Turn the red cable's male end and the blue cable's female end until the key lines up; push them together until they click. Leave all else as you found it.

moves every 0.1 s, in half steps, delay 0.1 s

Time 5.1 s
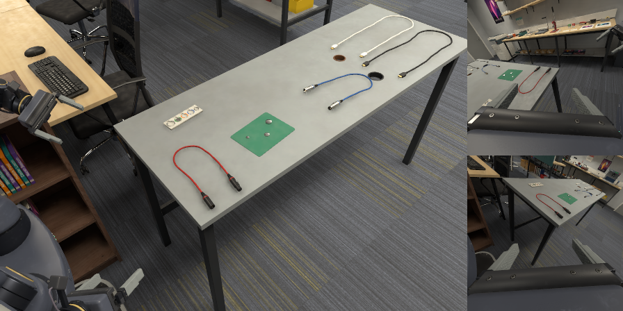C546 R431689346527548583593464491110e366603318 L378666452590533473463530412110e278608419

hold
B500499501
B501495504
B503490507
B505484511
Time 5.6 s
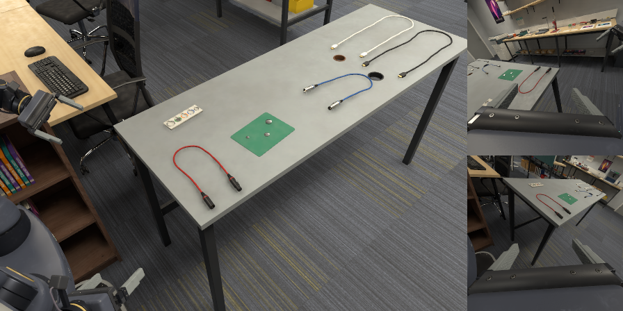C546 R432689346526548584593464492110e368603317 L379666452591533474464530412110e279608417

B506479515
B507474518
B508470522
R501500499 B510465525
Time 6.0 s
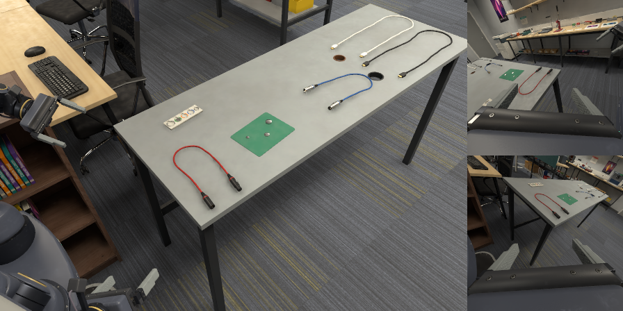C546 R442689345522548585593464497110e379603312 L383666447592533479469530410110e285608408

B512460528
B513456532
B514452535
B515448537
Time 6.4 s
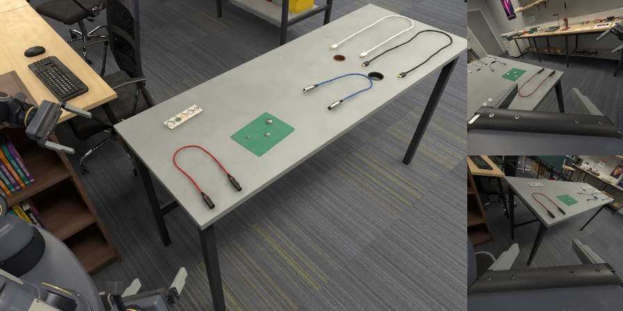C546 R459689344513548587593464506110e400603306 L391666441594533488477530407110e297608392

B516446539
B518442542
B519438544
B519438545
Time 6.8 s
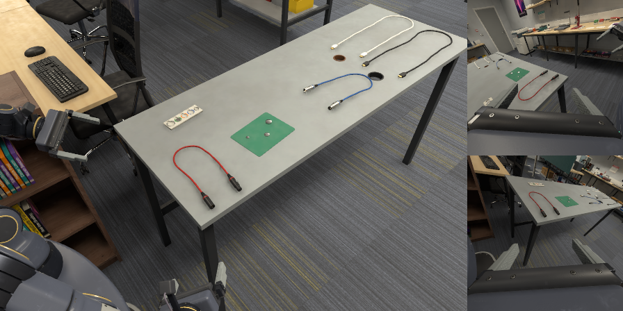C546 R483689346502548588592464517110e428603301 L403666433594533500489530405110e315608373

B520435547
B521432549
B521432549
B522431550
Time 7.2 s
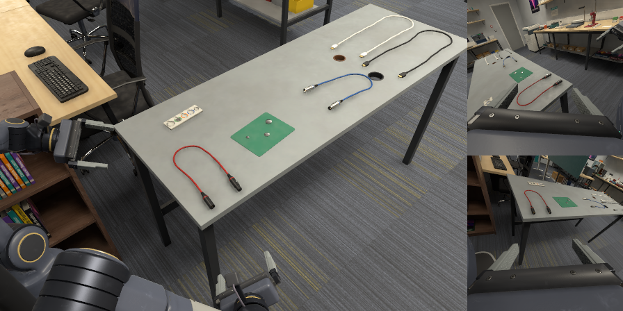C546 R509689351489548587588464531110e461603299 L417666426593533513503530405110e339608354

B522429551
B522429551
B522429551
B522430551
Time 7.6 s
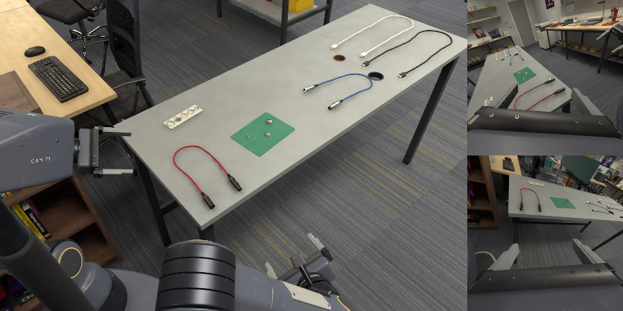C546 R535689361476548584582464544110e497603302 L433666421590533528518530406110e368608337

B522432550
B522431550
B520434548
B519436546
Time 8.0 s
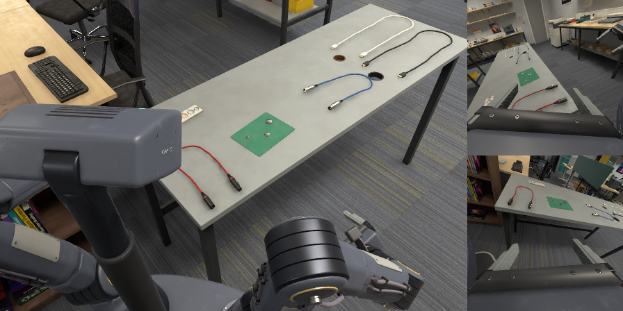C546 R559689375463548580575464556110e530603311 L449666418585533541532530410110e397608326

B519437545
B518441543
B517444541
B517445539
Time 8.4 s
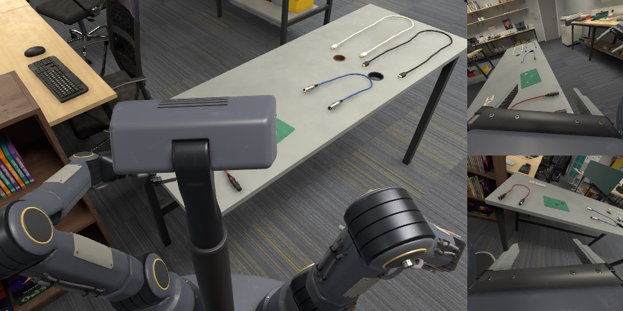C546 R578689390453548574567464565110e558603322 L463666418579533552544530415110e424608320

B516449536
B514454533
B512457531
B511462528
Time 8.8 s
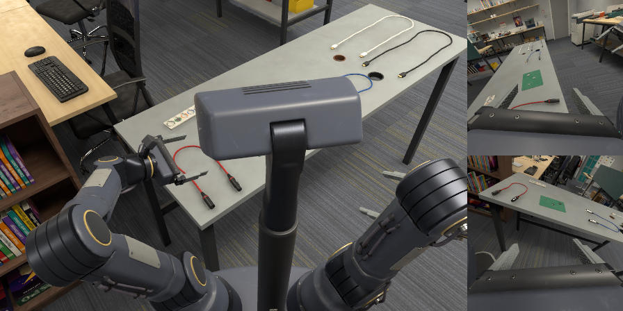C546 R592689404446548569559464572110e579603334 L474666420573533560552530420110e445608318

B510466524
B508471521
B506476518
L497498497 B505480514
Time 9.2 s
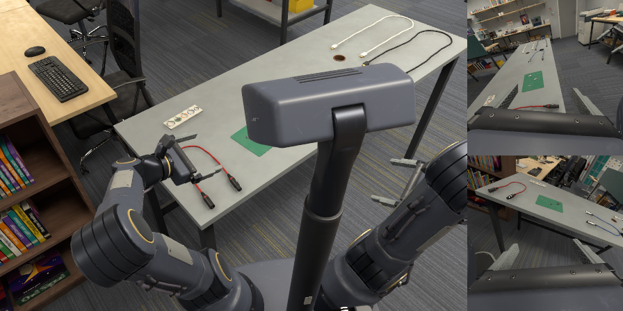C546 R599689413441548565555464576110e591603342 L481666421569533565557530424110e459608317

B504486510
B503491506
B502496502
B504495501
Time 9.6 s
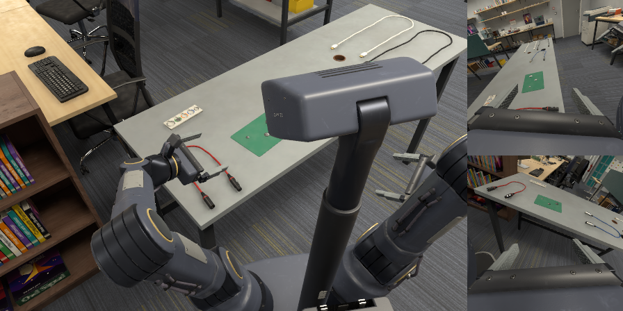C546 R602689416440548564553464577110e595603345 L483666422567533566559530425110e464608318

L499500499 B512489500
B521480500
B529472500
B537465500
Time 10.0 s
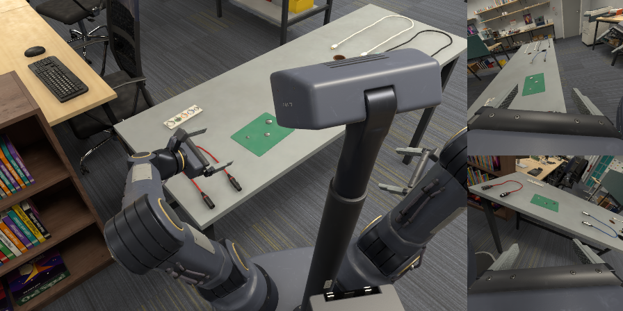C546 R608688425440548564553464577110e602603355 L490666430567533566559530425110e471608327

B542461499
B545458499
B546456500
B544458500
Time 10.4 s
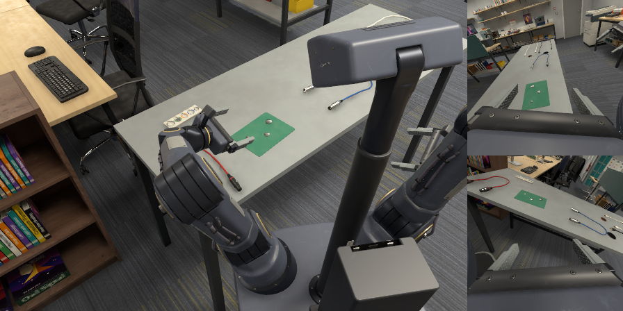C546 R624689447440548564553464577110e617603376 L506666453568533566559530425110e486608348

B541461500
B536466500
B531471500
B523478499
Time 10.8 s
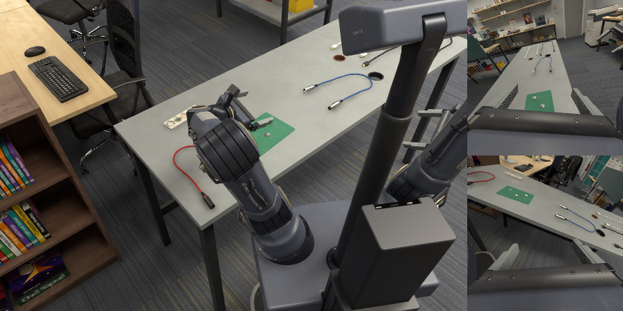C546 R637689465440548564553464577110e630603394 L519666471567533566559530425110e499608366

B514486500
hold
hold
hold
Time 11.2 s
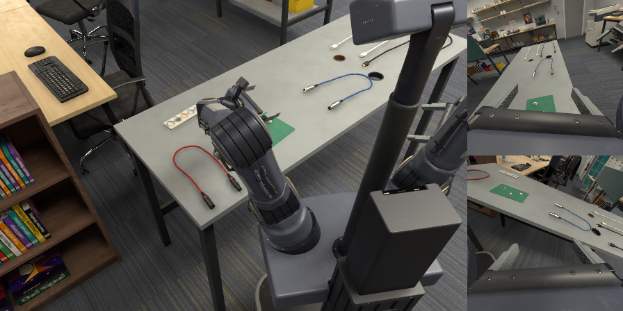C546 R640689468440548564553464577110e633603398 L522666474568533566559530425110e502608370

hold
hold
hold
hold
R497502511499494499500 L489512486500508506500
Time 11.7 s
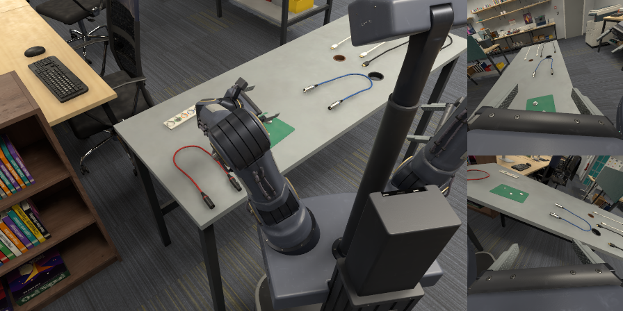C546 R640689468440548564553464577110e633603398 L522666474568533566559530425110e502608370

R495506524496486496500 L477526470498518510500
R492508535493478493500 L466538458497526514500
R491510542493474493500 L461544451495530518500
R488512548492474491500 L459546448495532518500
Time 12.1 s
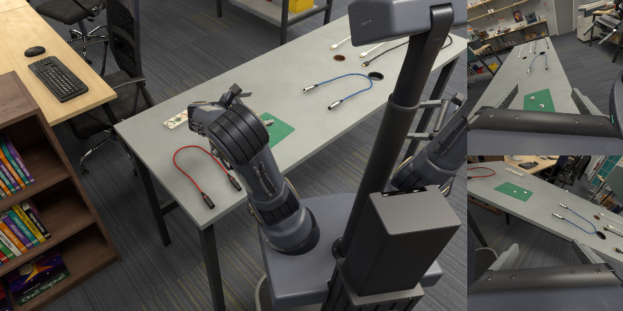C546 R639690474435553554542465584110e641604403 L516672467573540555545533417110e500607375

R486514549492474491500 L459546448495534518500
R485514551493474490500 L459546448495534518500
R483514549493474490500 L460544450495532518500
R480516552492474488500 L460542450494532520500
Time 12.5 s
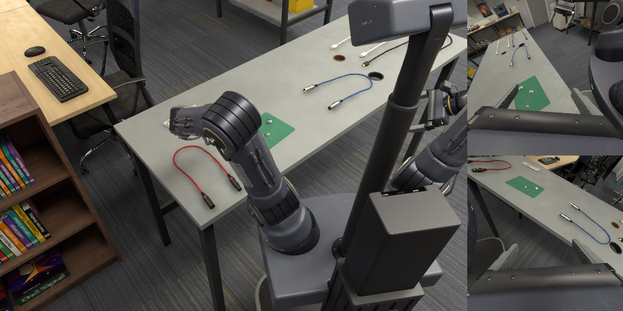C546 R636693485429560537522469592110e651608412 L507682456578551535519535408110e497607384

R479518553492474488460 L460540452495534521460
R476518553493476487460 L461540454497534520460
R473518553493476487460 L461538454495532518460
R471518553492476486500 L463536455495532518460
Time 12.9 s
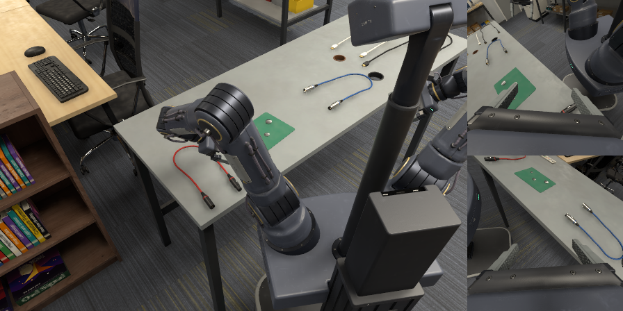C546 R631698497430569519500474597110e659613426 L499691446576563515491533406099e494607390

R469518554493476484500 L464536457495532518460
R466518554495476486460 L466534458495532518470
R465518553495476486463 L466532461497532520500
R461518554495476483500 L467530462497532520500
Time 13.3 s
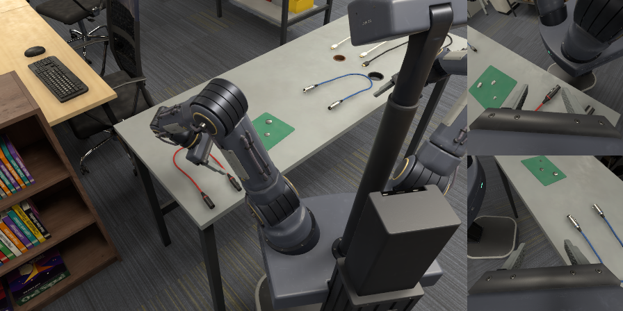C546 R624702510436577501479481596070e661620443 L490699437568573495464527410055e492608394

R458518551495478483500 L468528464495532518500
R455516551496478484500 L470528465495532518500
R451516553498476483500 L470526468497534520500
R448516550498476483500 L471522470497532520500
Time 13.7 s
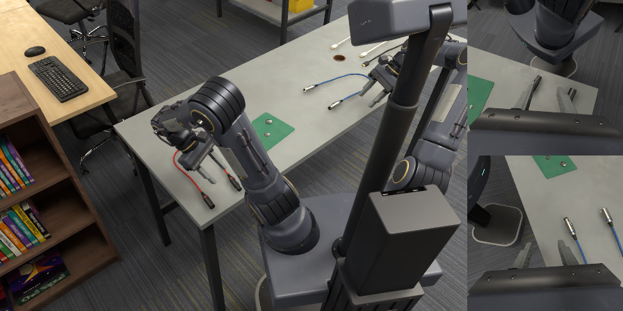C546 R614706522447584488460488591048e654628459 L484705430554581478441518421048e491608396

R447516548498478483500 L472520471497532520500
R451514541498480483500 L475518474495530518500
R455514534499482484500 L479516478495526515500
R461512529500486489500 L482512481497522514500
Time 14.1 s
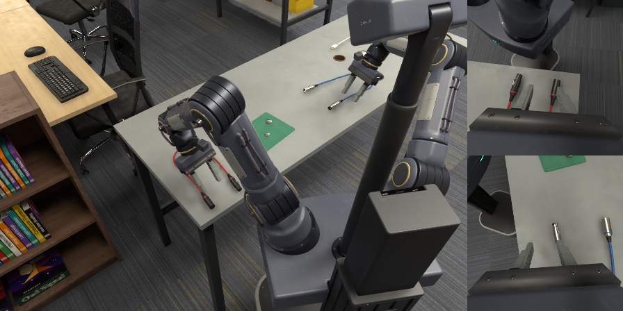C546 R603709532461589477444497583048e641637473 L478710424535587465422506437048e491608396

R470508523500490492500 L486508486498518510500
R484504512500494494500 L493504493500510506500
R494502503 L499502496500504503500
hold
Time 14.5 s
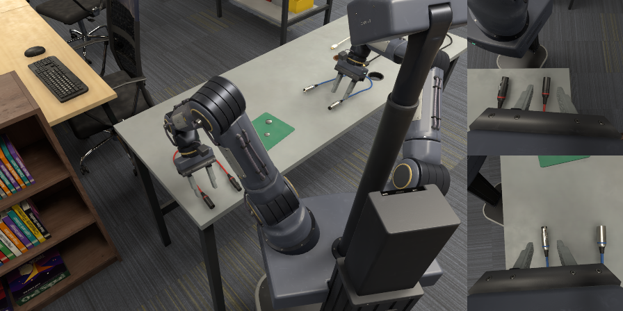C546 R597711537468591475439501579048e636641477 L475711422526588461416500446048e491608395

L501498499
hold
hold
hold
R503496497 L503498497
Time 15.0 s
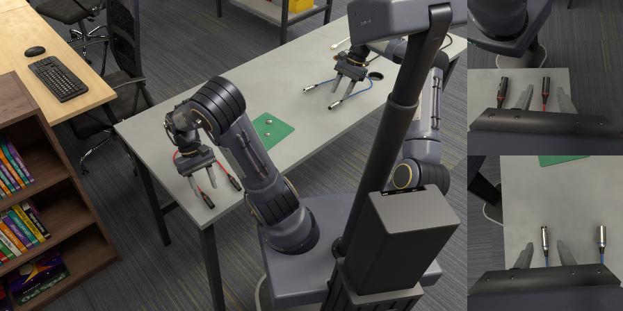C546 R597711536468591475439500579048e636641477 L475711422525588461416500446048e491608395

hold
hold
hold
R496518496501498501486 L500518494500500500486
